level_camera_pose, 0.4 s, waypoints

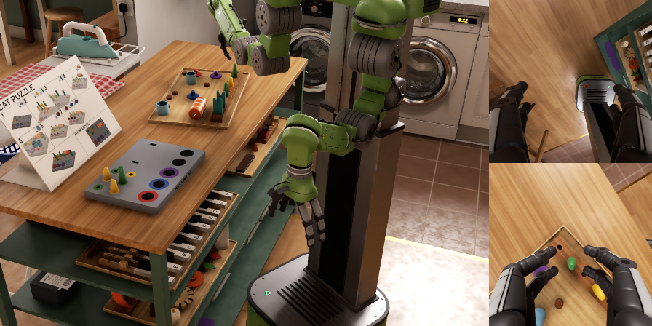R -25 904 2286, 26 94 21, 63 0 -78, 40, tips 18 -28 146, 18 28 147, -18 28 147, -18 -28 147. L 132 888 1149, 0 100 0, -59 0 81, 126, tips 18 74 147, 18 -74 147, -18 -74 147, -18 74 147. Base. Camera 1016, 0 53 85, 100 -1 0
R494726821526594521563500422040t500500500i500500500m500500500r500500500 L533722537500600500441500581126t500500500i500500500m500500500r500500500 B500500500

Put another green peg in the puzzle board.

R494727821527594521562500422040
